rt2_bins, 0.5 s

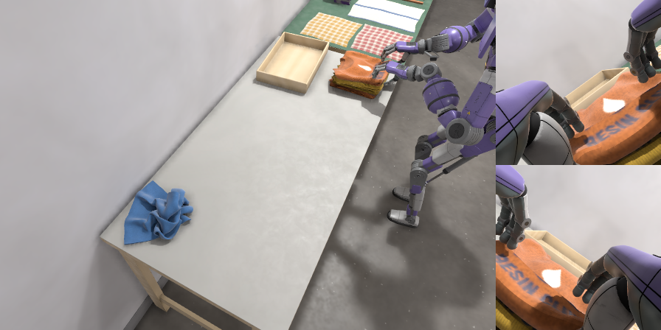R 400 -81 108, 46 11 -88, 87 13 47, 44, tips 15 17 124, 21 77 125, 4 76 125, -12 76 122. L 403 55 107, 45 -13 -88, -87 18 -47, 44, tips 15 -17 124, 21 -76 126, 4 -76 125, -12 -77 121. Base. Camera 379 1484 1091, 28 -56 -78, -90 -44 0

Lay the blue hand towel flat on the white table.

0 129 126 167 125 153 126 138 128 128 128 128 128 128 128 128 128 128 128 128 129 130 167 133 154 132 139 128 128 128 128 128 128 128 128 128 128 128 128 128 128 128
